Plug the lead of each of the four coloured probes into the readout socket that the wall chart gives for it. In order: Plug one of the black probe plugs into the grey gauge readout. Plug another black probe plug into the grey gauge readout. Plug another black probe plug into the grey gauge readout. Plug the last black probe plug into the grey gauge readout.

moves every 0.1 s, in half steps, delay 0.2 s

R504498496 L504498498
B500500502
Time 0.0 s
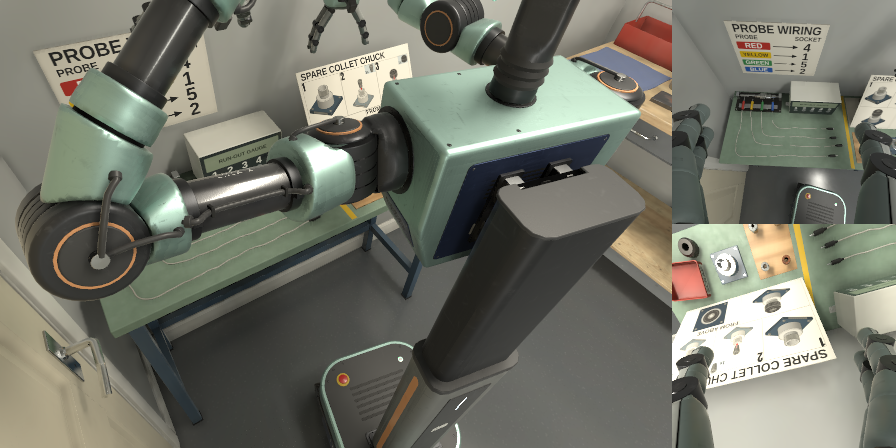C549 R509622516500600500406500465126t500425646i512574647m488574647e563583461 L454565399458568560583503555126t500575645i512426647m488426647e446576313

B500499508
B499498515
B499496523
L506496497 B499495531
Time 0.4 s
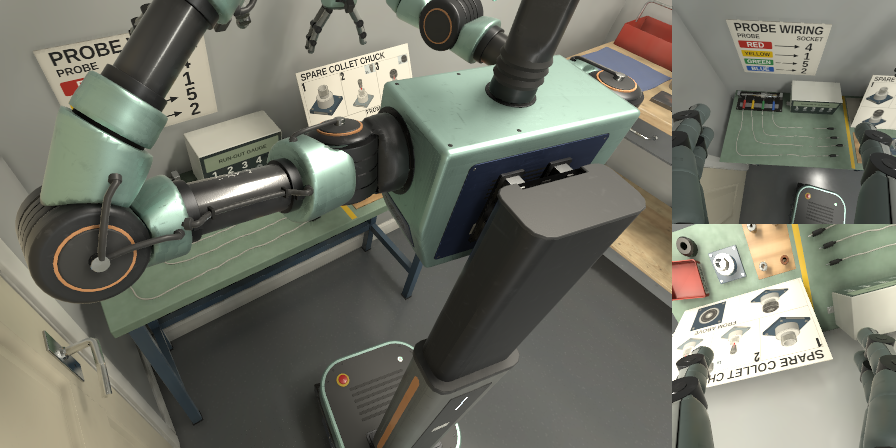C549 R507622516500600500407500463126t500425646i512574647m488574647e562582461 L454565397457568559582502557126t500575645i512426647m488426647e446576312

B499494539
B498494545
B498493551
B498491557
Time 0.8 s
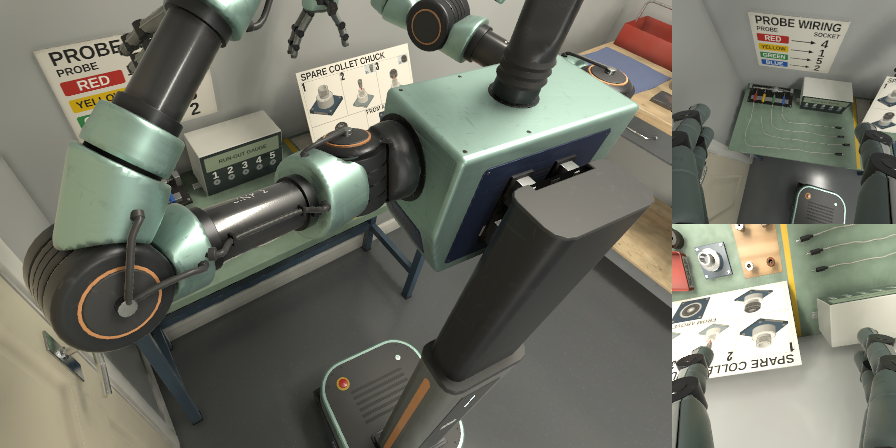C549 R494622509500600500411500454126t500425646i512574647m488574647e556582460 L454565385451568555576503565126t500575645i512426647m488426647e454575301

B498490564
R508498499 B498490568
B498489573
B497489576
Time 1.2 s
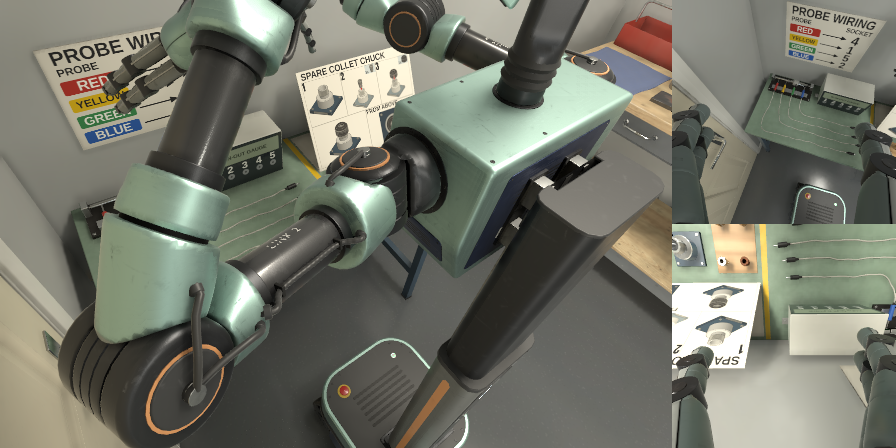C549 R474622494501600500421500439126t500425646i512574647m488574647e544582457 L456565365442568545564502577126t500575645i512426647m488426647e470576283

B497489579
B498488581
B498487584
B497487583
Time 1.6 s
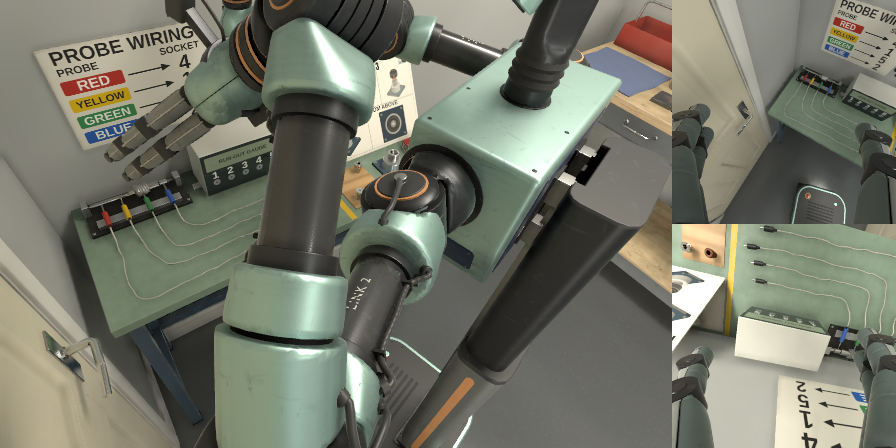C549 R452622469501600500437500422126t500425646i512574647m488574647e529582450 L464565340433568531544502590126t500575645i512426647m488426647e496576263

B497488582
B498488583
B498488580
B497488578
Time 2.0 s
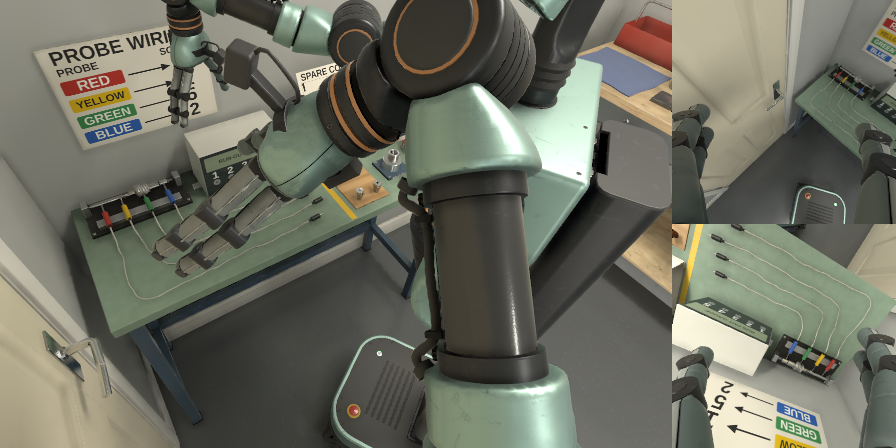C549 R435622438501600500459500409126t500425646i512574647m488574647e515582438 L479565315428568513520502598126t500575645i512426647m488426647e530575250

B497489577
B498490572
B498490567
B498490564
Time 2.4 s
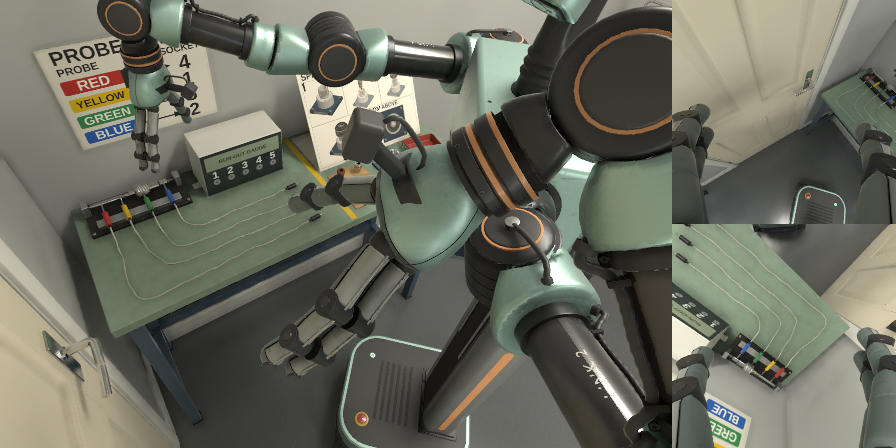C549 R427622405501600500481500402126t500425646i512574647m488574647e504582424 L499565297427568496497502600126t500575645i512426647m488426647e564575245

B498491557
B498493551
B499494544
B499494537
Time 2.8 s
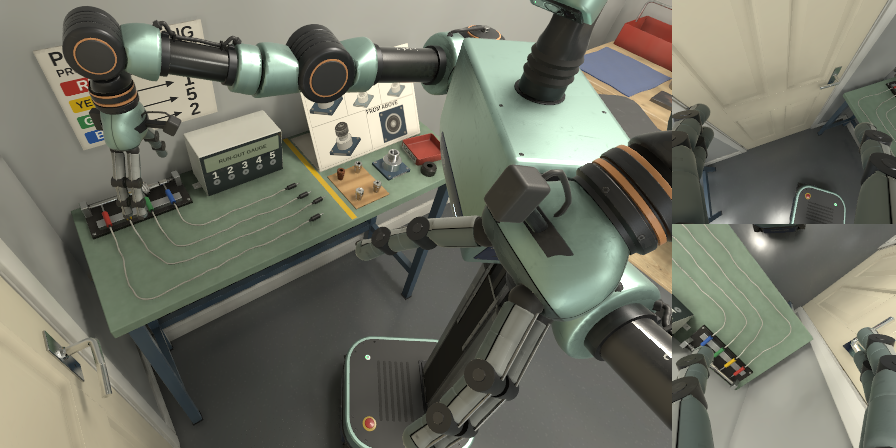C549 R427622379501600500500500400126t500425646i512574647m488574647e498582411 L517565286429568482478502598126t500575645i512426647m488426647e592575247

B499495531
B499497523
B499498516
B500499508
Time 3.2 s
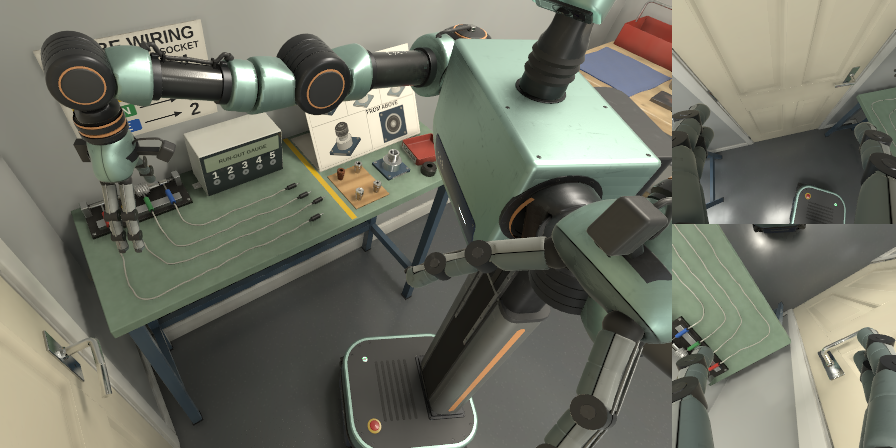C549 R428622364501600500510500401126t500425646i512574647m488574647e496582403 L528565281431568475468502595126t500575645i512426647m488426647e608575251

hold
hold
hold
hold
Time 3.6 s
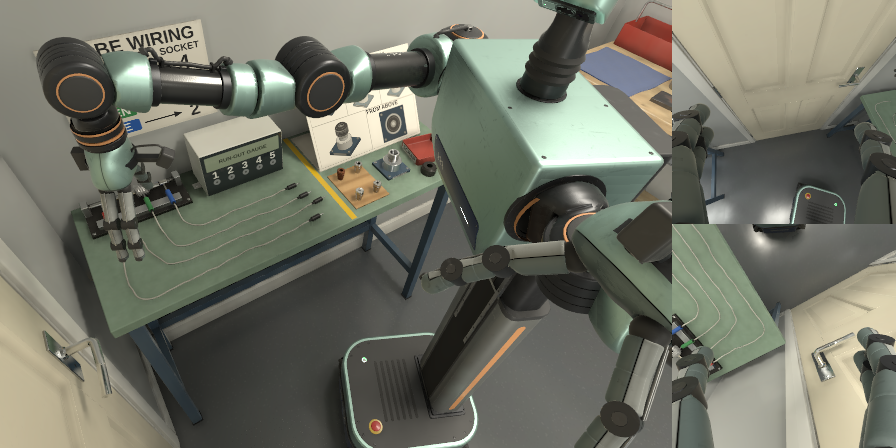C549 R429622360500600500513500401126t500425646i512574647m488574647e495582400 L531565280432568473465502594126t500575645i512426647m488426647e612575252

hold
hold
hold
hold
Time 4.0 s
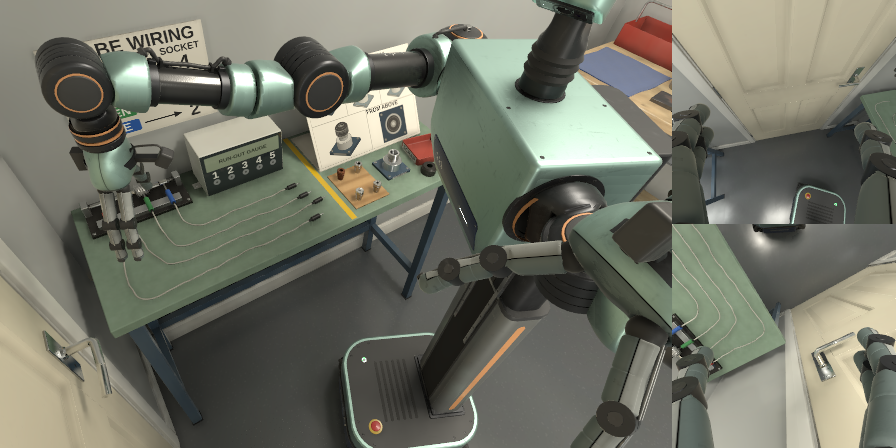C549 R429622361501600500512500401126t500425646i512574647m488574647e495582400 L530565280432568473466502594126t500575645i512426647m488426647e612575252

hold
hold
hold
hold
hold
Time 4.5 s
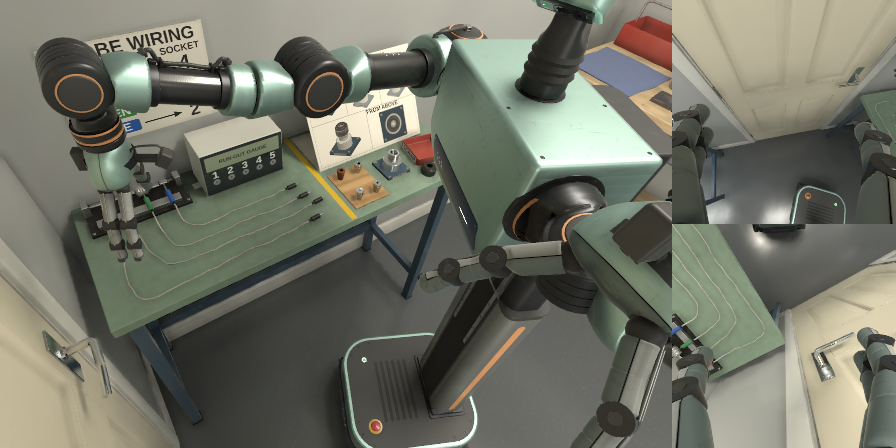C549 R429622361501600500512500401126t500425646i512574647m488574647e495582400 L530565280432568473466502594126t500575645i512426647m488426647e612575252

hold
R504500504
R499506508496506500500
R493512513492512499500t500501500
R484520519486520499500t500504501i500497501m500497501
R479526526482530500500t500503500i500497500m500497500
R477538536478538500500t500504501i500496501m500496501
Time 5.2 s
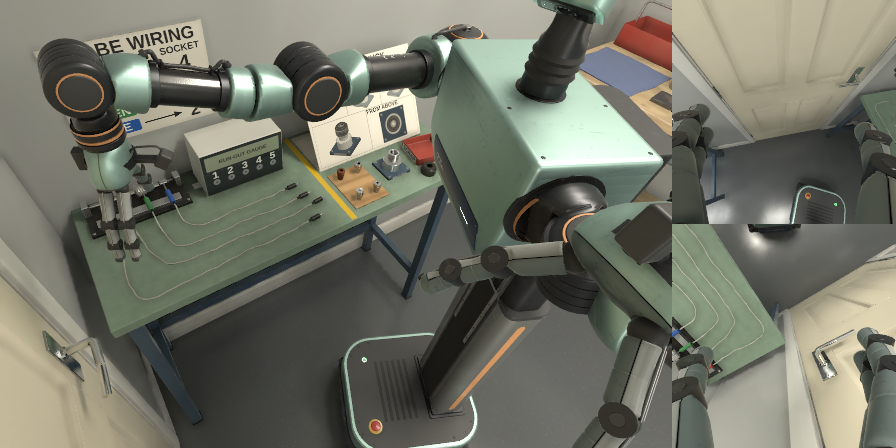C549 R428624361501600498508497400126t500425646i512574647m488574647e494585401 L530565280432568473466502594126t500575645i512426647m488426647e612575252

R474548544474546500500t500511503i500492502m500492502
R475554550472552497500t500502500i500501500m500501500
R481562558472556497500t500506501i500495501m500495501
R490562563476556500500t500497497i500501498m500501498
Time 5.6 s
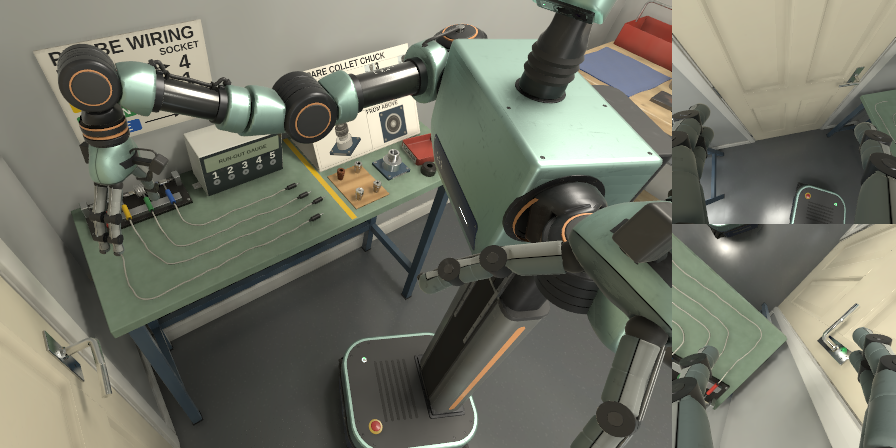C549 R422632367498598482481482404120t500432647i512569648m488569648e492602407 L530565280432568473466502594126t500575645i512426647m488426647e612575252

R500564568478556500500t500500498i500499498m500499498
R508564567478556500500t500500498i500499498m500499498
R516566568478556500500t500503499i500497499m500497499
R526564569478558502500t500504500i500495500m500495500
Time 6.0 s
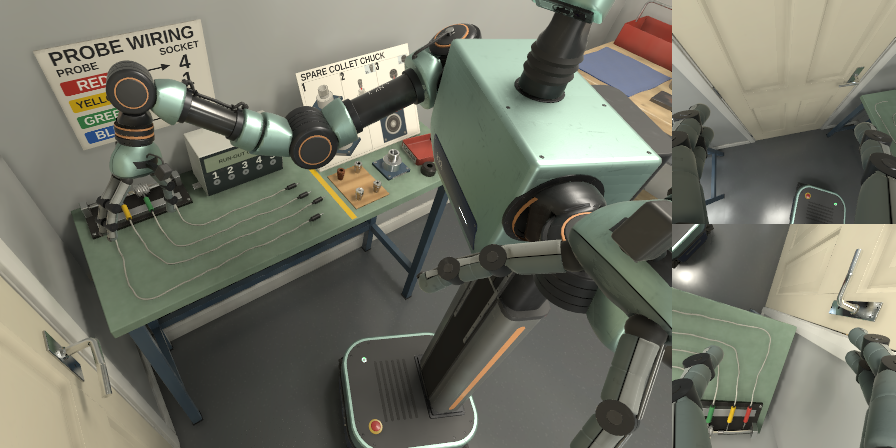C549 R419646380488593466443465425115t500434646i512566647m488566647e496626417 L530565280432568473466502594126t500575645i512426647m488426647e612576252

R532560567480556502500i500494500m500494500
R542558568480558502500t500503500i500494500m500494500
R546552565478556502500i500495500m500495500
R550548565478554502500t500502500i500495500m500495500
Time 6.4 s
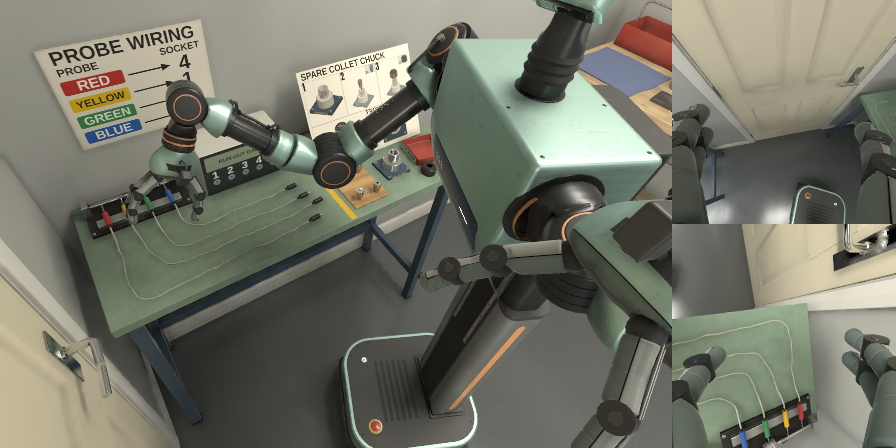C549 R423660394471587460419455462106t500438645i512561646m488561646e509648428 L530565280432568473466502594126t500575645i512426647m488426647e612576252

R554544565480554500500t500506500i500494500m500494500
R558540566480552500500t500503500
R562536566482548498500t500507500i500494500m500494500
R566534570482544496500t500503500
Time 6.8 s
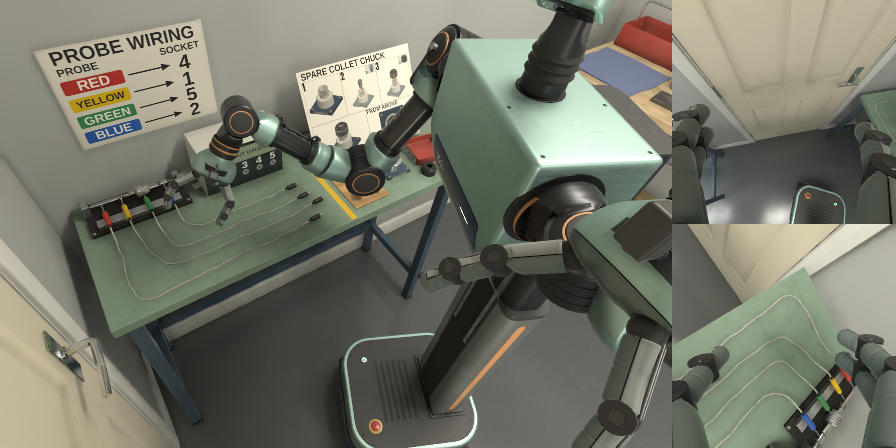C549 R433670408453580463413452506096t500441645i512555646m488555646e529663439 L530565280432568473466502594126t500575645i512426647m488426647e612576252

R564532570484540495500t500506500i500494500m500494500
R568534571487538489500t500503500
R570532571489534485500t500511500i500489500m500489500
R574532573494532481500t500503500i500496500m500496500
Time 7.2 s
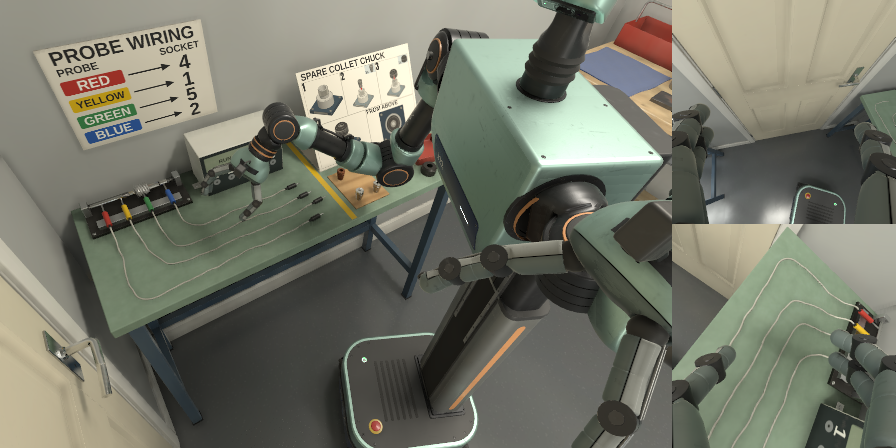C549 R446678423444577471420457541084t500447645i512549646m488549646e549669456 L530565280432568473466502594126t500575645i512426647m488426647e612576252

R573530577496532480500t500506500i500496500m500496500
R577530583500532474500t500501500
R575526583505528472500t500502500i500496500m500496500
R574520587509528469500t500504500
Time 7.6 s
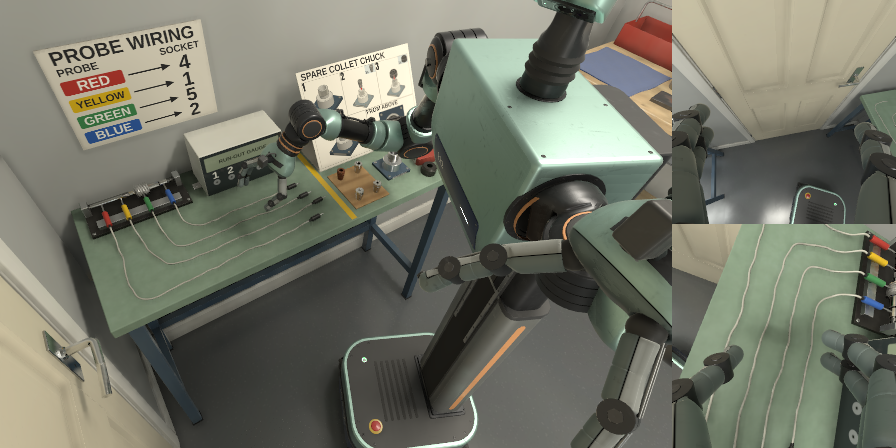C549 R462685439448583480428469562071t500454646i512542646m488542646e562662479 L530565280432568473466502594126t500575645i512426647m488426647e612576251

R568514585513528469500t500505500i500496500m500496500
R561508580515528471500t500505500
R550502565514522477500t500505500i500497500m500497500
R536498546511516485500t500504500i500496500m500496500
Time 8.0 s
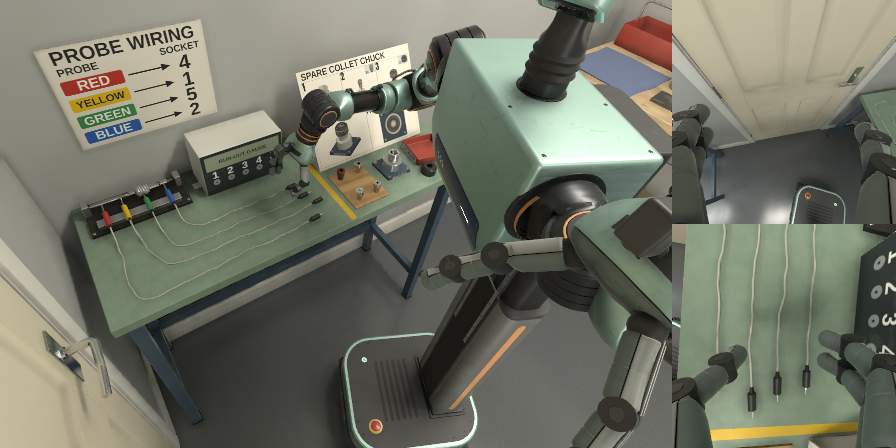C549 R478690458464593495437480575063t500458646i512538646m488538646e565642504 L530565280432568473466503594126t500575645i512426647m488426647e612576251

R523498530509510489500t500510498i500492499m500492499
R511498515t500503500i500498500m500498500
Rt500499500i500502500m500502500
hold
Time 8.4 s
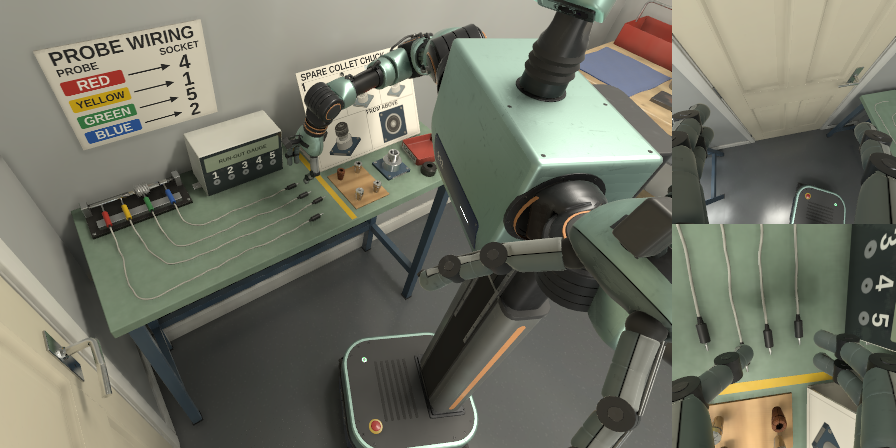C549 R486691469476597507445480581052t500465645i512533646m488533646e562627513 L530565280432568473466503594126t500575645i512426647m488426647e612576252

hold
R493510507499500494500t500501500i500499500m500499500
R485520513497500488500t500506500i500496500m500496500
R478528516493500485500t500503500i500497500m500497500
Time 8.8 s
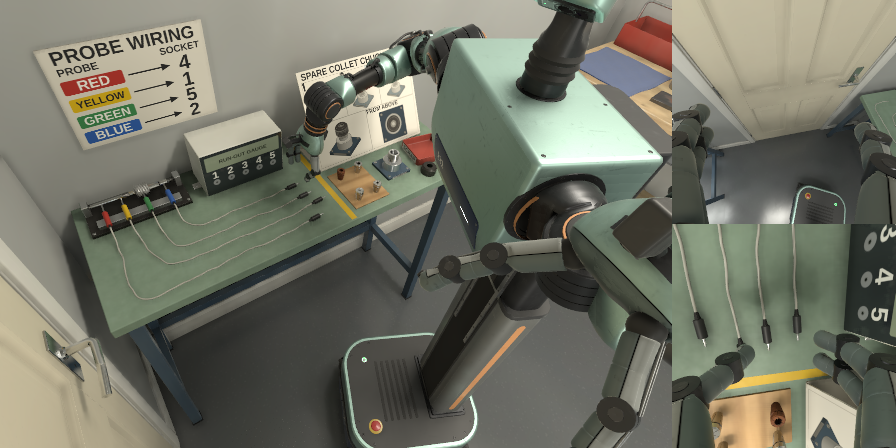C549 R487691470477597508445480581053t500464645i512535646m488535646e562625514 L530565280432568473466503594126t500575645i512426647m488426647e612575252

R474530518494500483500t500505500i500496500m500496500
R474532518494500483500t500514497i500489498m500489498
R476532516496498484500t500504500i500496500m500496500
R480526516495498486500i500500501m500500501
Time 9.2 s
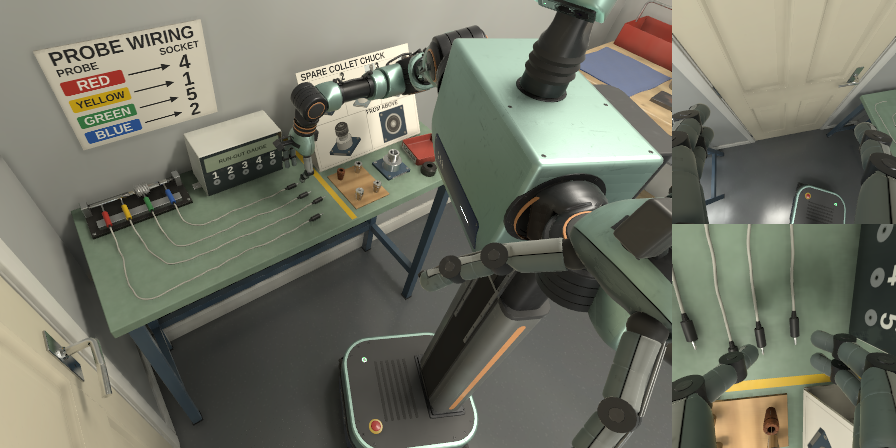C549 R483697473488599504444490582046t500468645i512532646m488532646e561639506 L530565280432568473466503594126t500575645i512426647m488426647e612575252

R485518511497500488500t500503500i500498500m500498500
R493510505499500494500t500499501i500499501m500499501
hold
hold
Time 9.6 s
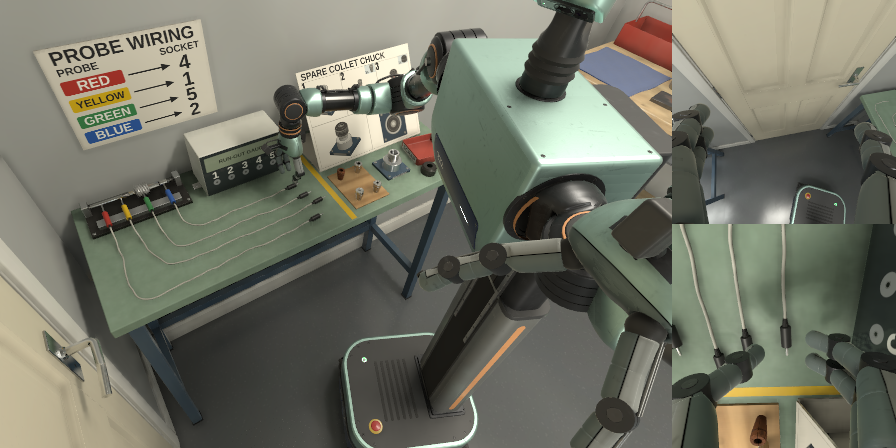C549 R478703476499600500442500582036t500474645i512527646m488527646e555648497 L530565280432568473466503594126t500575645i512426647m488426647e612575252

hold
hold
hold
hold
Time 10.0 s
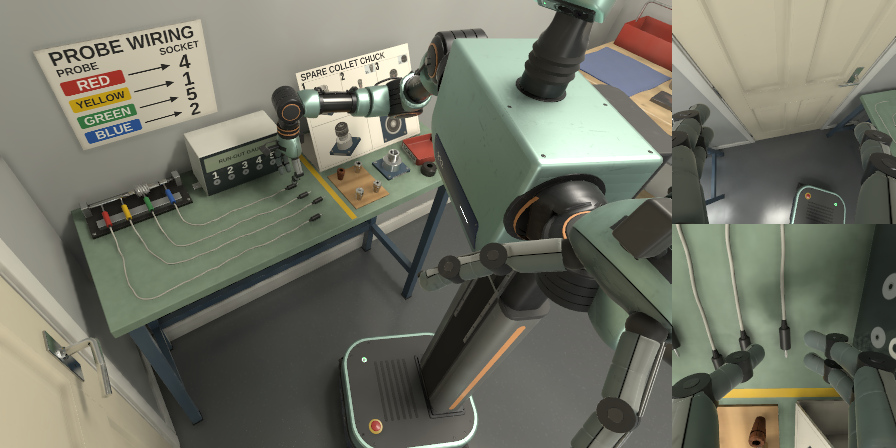C549 R478703476500600500442500582035t500473646i512526647m488526647e555649497 L530565280432568473466503594126t500575645i512426647m488426647e612575252

R502496500
hold
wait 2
R502510500t500505500i500494500m500494500
R502518500
